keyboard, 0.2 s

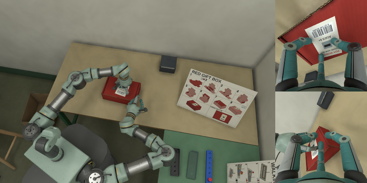R 8 1263 633, 28 33 90, -8 95 -32, 24, tips 0 -20 146, 18 10 147, -18 10 147. L -80 1304 740, 1 100 3, -97 0 23, 59, tips 0 38 146, 32 -18 147, -32 -18 146. Base. Camera 2163, 0 88 48, 100 0 0

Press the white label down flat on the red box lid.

L> r4 z5 index 0 -1 0 middle -1 -1 0
